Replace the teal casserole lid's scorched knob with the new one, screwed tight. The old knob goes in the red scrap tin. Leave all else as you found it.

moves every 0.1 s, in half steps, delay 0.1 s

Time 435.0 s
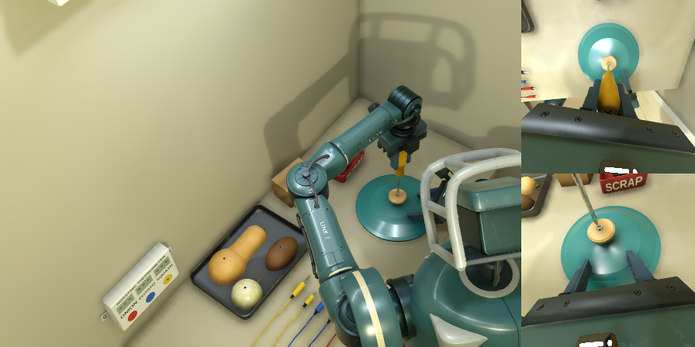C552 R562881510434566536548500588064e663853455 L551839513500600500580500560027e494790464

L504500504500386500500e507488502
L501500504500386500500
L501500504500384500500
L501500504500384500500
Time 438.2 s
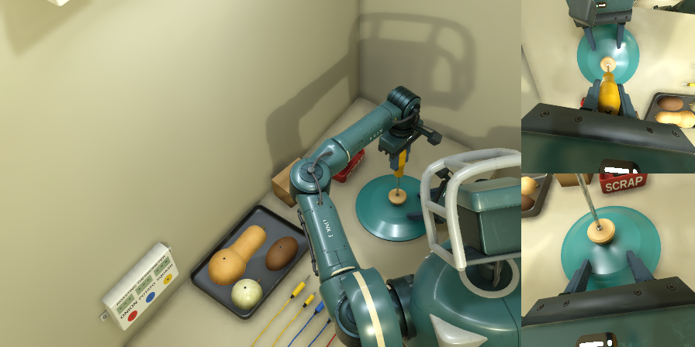C552 R562881510434566536548500588064e663853455 L551842515499600500421499439027e496787464

L503508503500612497500
L503506503500612497500
L503506503500612497500
L504506499501612499500
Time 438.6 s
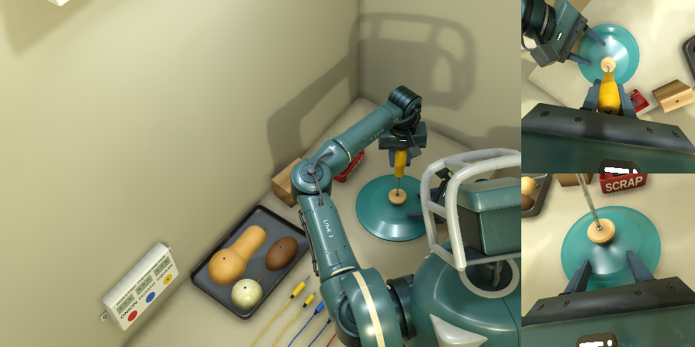C552 R562881510434566536548500588064e663853455 L551842515499600499401500514027e496788464

L504506499501612499500
L503506500500612497500
L501506499500612497500
L501506499500610497500
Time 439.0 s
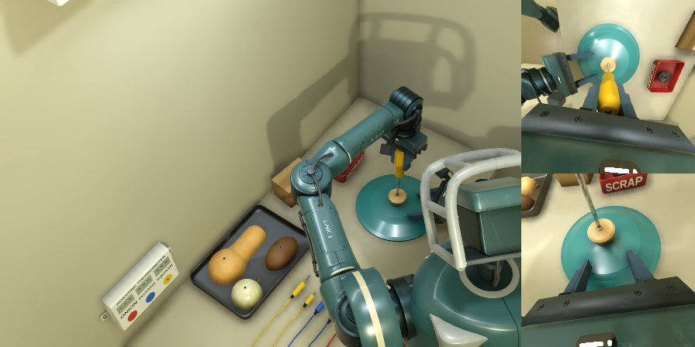C552 R562881510434566536548500588064e663853455 L552842515499600500441500581027e496789464

L501506499499612499500
L501506499499612499500
L501506499499612499500
L500506497499610499500
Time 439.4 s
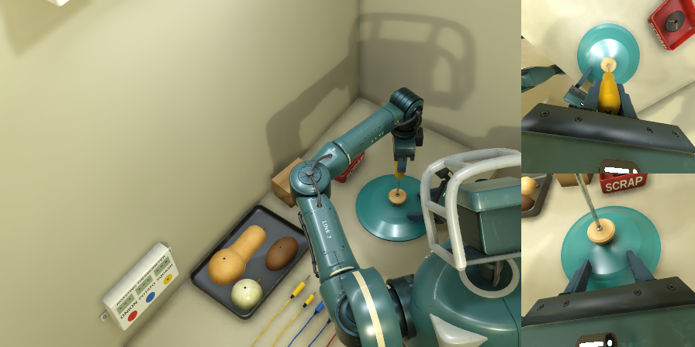C552 R562881510434566536548500588064e663853455 L552842514499600500516500599027e496790464

L500506497499610499500
L499506499499612499500
L497506497499606499500
L499506499499568499500
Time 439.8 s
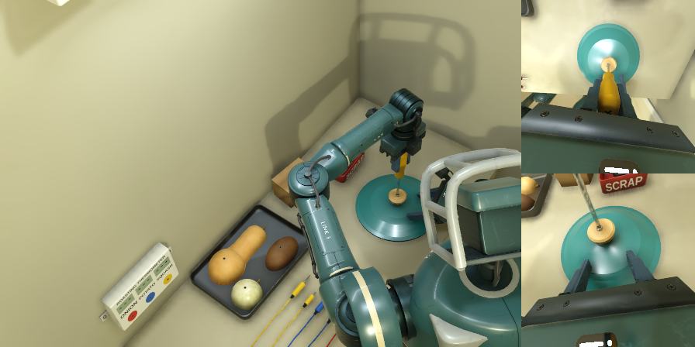C552 R562881510434566536548500588064e663853455 L551842514499600501581500558027e495790464

hold
L501506501497506500500
hold
hold
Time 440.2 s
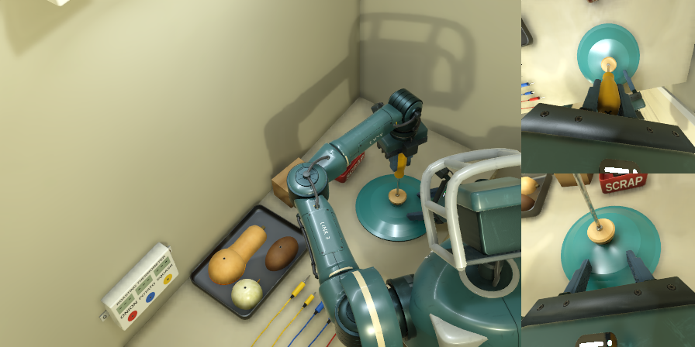C552 R562881510434566536548500588064e663853455 L551842514499600501591500541027e494791464

L500494500
L500484500499494499500
L500484500499454499500
L501494501500412500500
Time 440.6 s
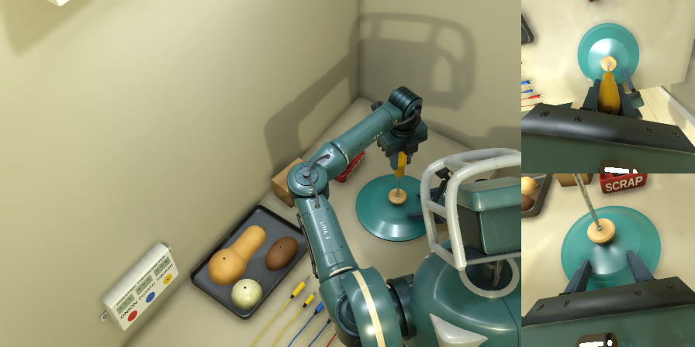C552 R562881510434566536548500588064e663853455 L551840514500600500589500545027e495790464

L501500501500390500500e504488502
L503500503500386500500
L501500504500384500500
L503502503500384500500
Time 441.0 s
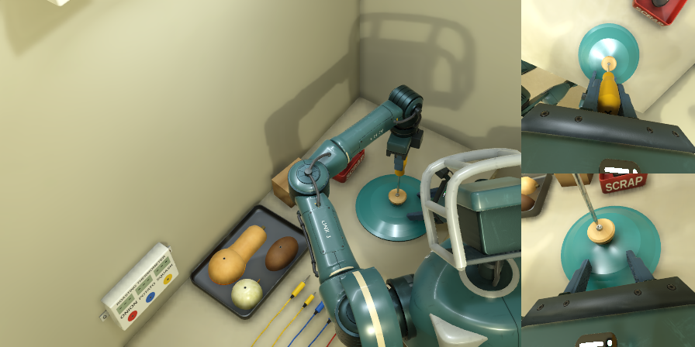C552 R562881510434566536548500588064e663853455 L552839514500600500531500595027e495788464

L501500504500384500500
L500500506500386500500
L500500506500386500500
L498500504500386500500
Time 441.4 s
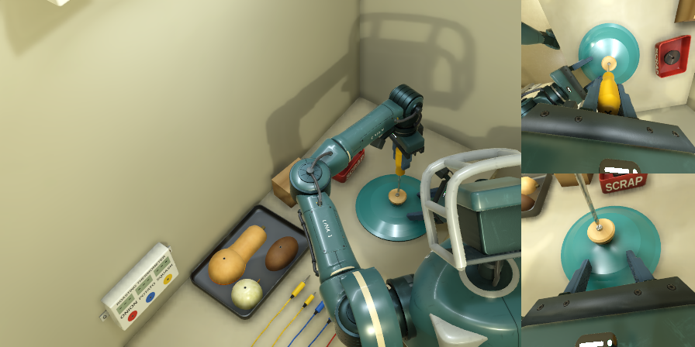C552 R562881510434566536548500588064e663853455 L552840514500600500450500587027e496787464

L497500503500384500500
L497500503500384500500
L497502503500384500500
L497502503500384500500
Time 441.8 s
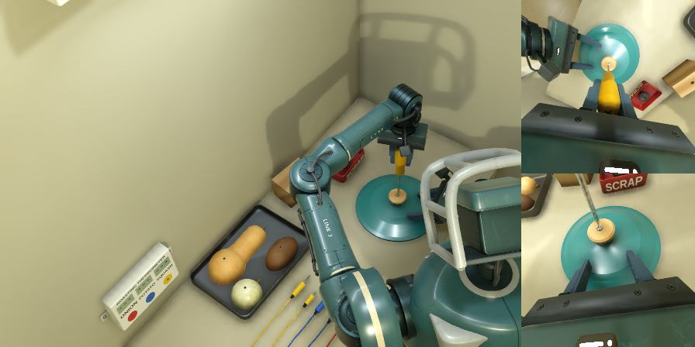C552 R562881510434566536548500588064e663853455 L551839515500600500402500521027e496786464

L498500504499384501500
L497500503499384501500
L496500498500386500500
L496500498500386500500
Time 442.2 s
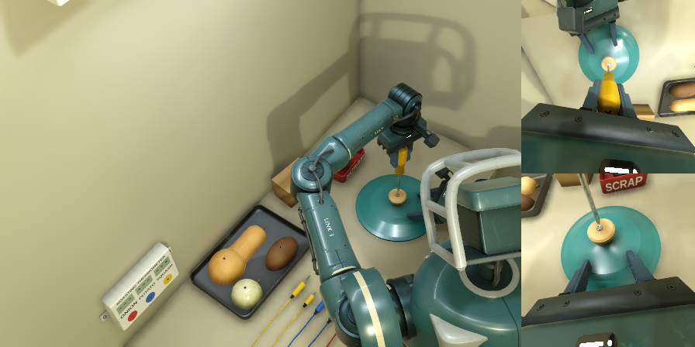C552 R562881510434566536548500588064e663853455 L551840515500600500419500441027e496785464

L496500498500384500500
L497500500500384500500
L499500499500384500500
L497500497499388499500
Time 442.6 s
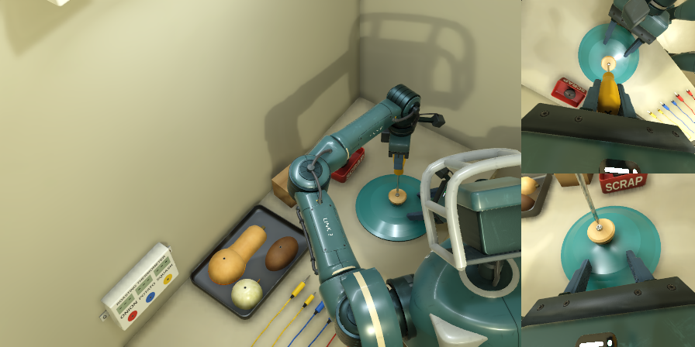C552 R562881510434566536548500588064e663853455 L550839515500600500490500401027e495783463

L500500497500414500500
L501504501499446501500
L504514502499474501500
L497522503499498499500
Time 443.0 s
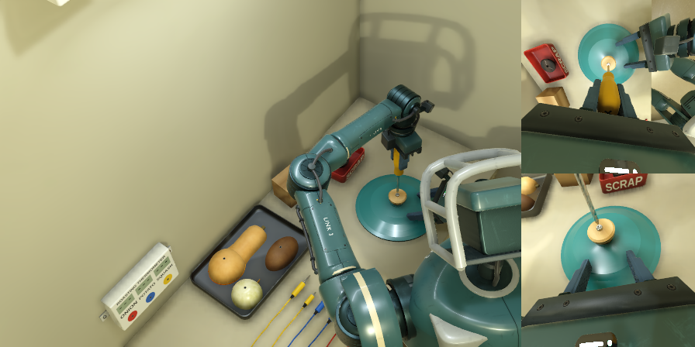C552 R562881510434566536548500588064e663853455 L550840514499600500543500410027e495782463

L497518500501542499500
L499508501501582499500
L500506506500602500500
L503506506499608501500
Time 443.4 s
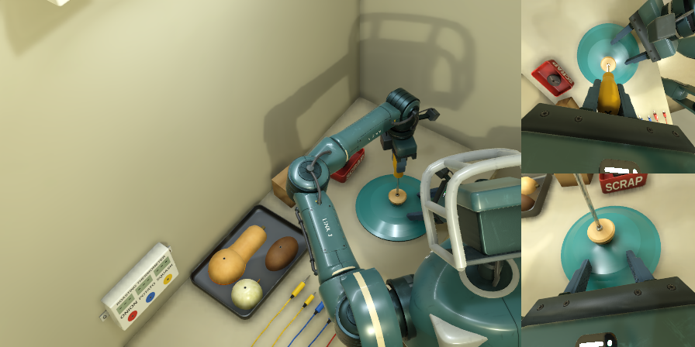C552 R562881510434566536548500588064e663853455 L550842514500600500508500400027e495784463

L503506506500610500500
L501506504501610499500
L503506503501608499500
L503506503501608499500
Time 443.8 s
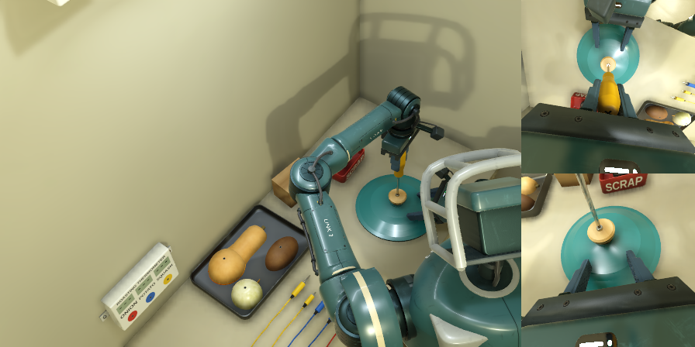C552 R562881510434566536548500588064e663853455 L551842515500600500436500423027e496786464

L504506502501610499500
L503506503500610497500
L503506503500610497500
L503506503500608497500
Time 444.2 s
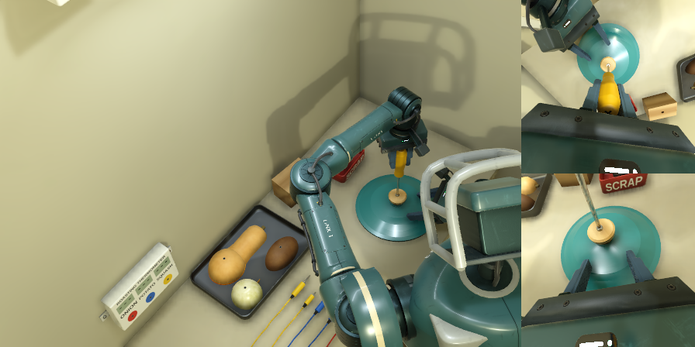C552 R562881510434566536548500588064e663853455 L551842515500600500400500491027e496787464

L504506499501608499500
L504506499501608499500
L503506500500610497500
L504506499499602499500
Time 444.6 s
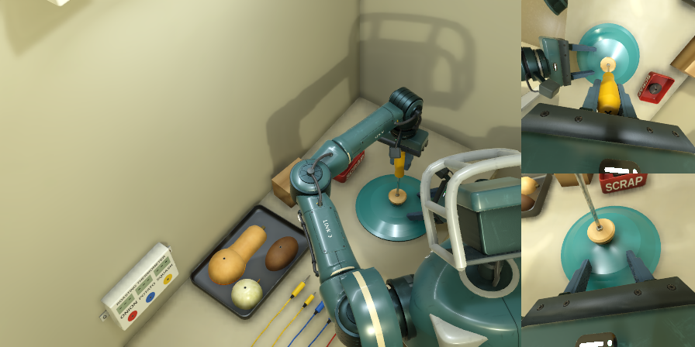C552 R562881510434566536548500588064e663853455 L551842515499600500422499562027e496788464

L503506500499566499500
L504506502499526499500
hold
hold
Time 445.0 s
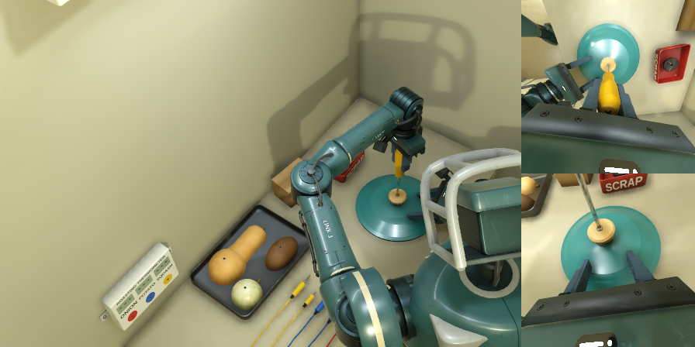C552 R562881510434566536548500588064e663853455 L552842515499600500451500587027e496789464

L501506499500538497500
L502506496500576497500
L502506496500592497500
L501506499499594499500
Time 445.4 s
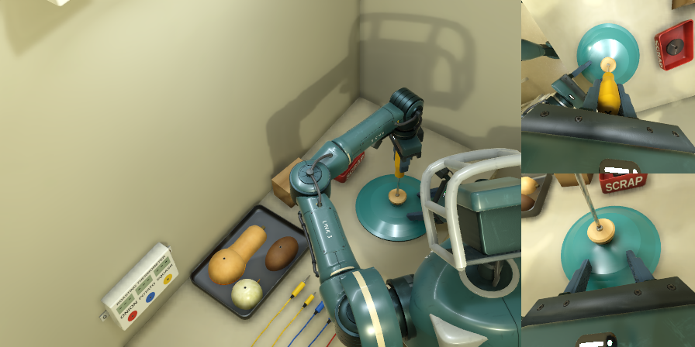C552 R562881510434566536548500588064e663853455 L552842514499600501482499598027e496789464

L499506499497596497500
L500506497499596499500
L499506499499596499500
L500506500497592500500
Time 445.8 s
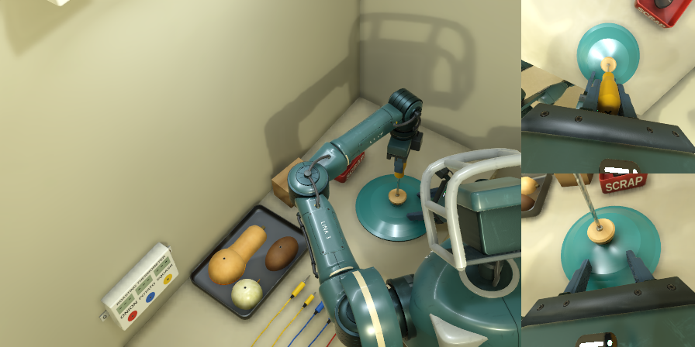C552 R562881510434566536548500588064e663853455 L551842514500600501545499589027e495790464

L499506501497562500500
L500506497500530500500
hold
hold
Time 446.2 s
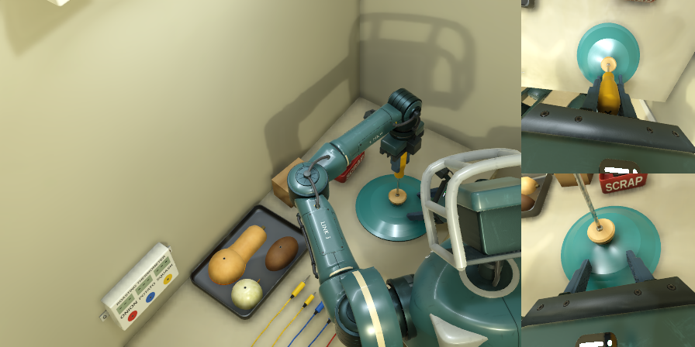C552 R562881510434566536548500588064e663853455 L551842514500600501571499571027e495790464

L500506500499538501500
L500506500499564501500
L500506500499552501500
hold
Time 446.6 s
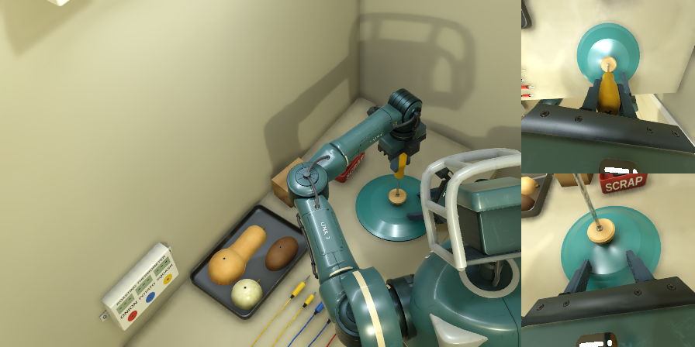C552 R562881510434566536548500588064e663853455 L551842514500600501585500552028e494790464

L497506500499514499500
hold
hold
L501506499499496501500
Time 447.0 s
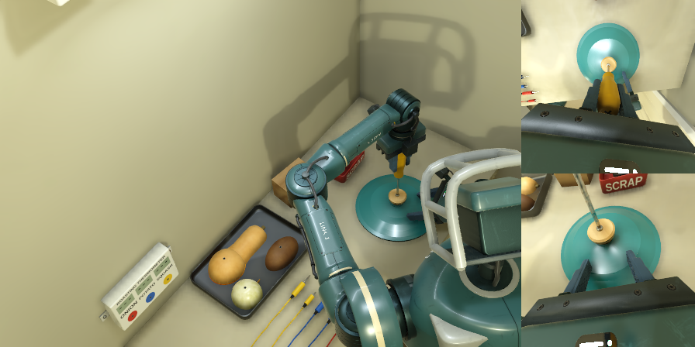C552 R562881510434566536548500588064e663853455 L551842514501600500587499549028e494791464

L501502499499486501500
L500484500499486501500
R500510497 L491464505499492501500
R501496499 L464452512500488500500
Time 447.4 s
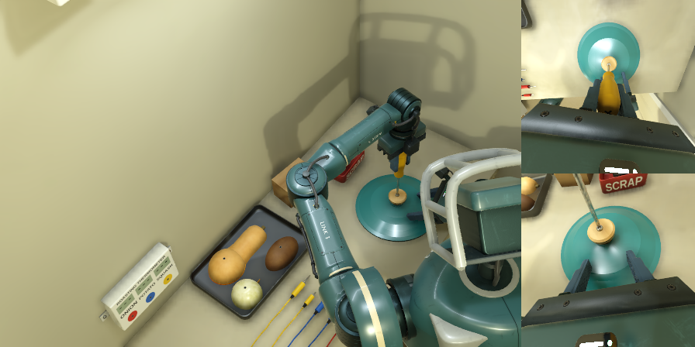C552 R562881510434566536548500588064e663853455 L551840514500600500583500556027e494790464

R503478497 L437460518500480500500e468476486
R506458497 L412468526500472500500e459478483
R510448493 L399474530500468500500
R519446491 L392486531500466500500
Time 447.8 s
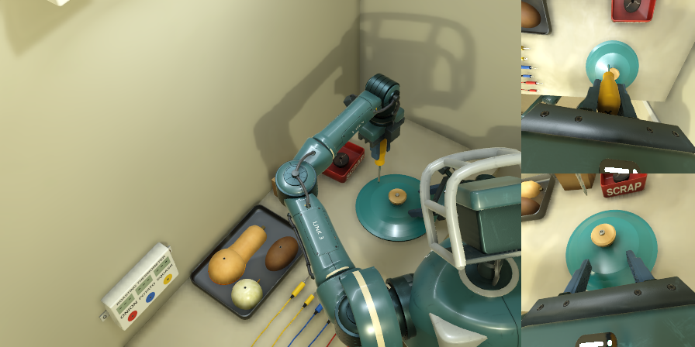C552 R563875509435567535548500588064e664852456 L536832518500600500573500569027e489785461

R523442489 L389492534500464500500
R524444488 L392498531501464501500
R523444486 L393500533501466501500
R520452489 L390500536500466500500
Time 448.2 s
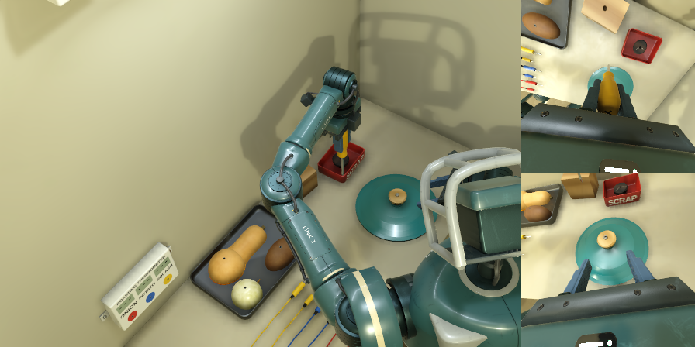C552 R568863507435567535548500588064e668847458 L513831525500600500553500585027e481785458

R516464493 L393502533500468500500
R509480495 L405506527501472501500
L417512526500476503500
L436518522499484501500
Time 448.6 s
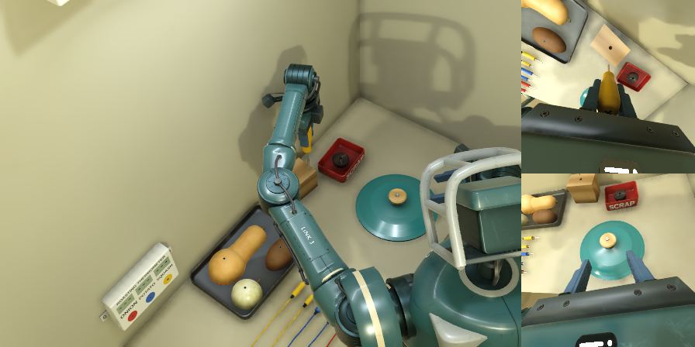C552 R570856505435567535548500588064e672844459 L492831532500600500533500595027e480785457

L456524514500492500500
L480516505501496501500
hold
hold
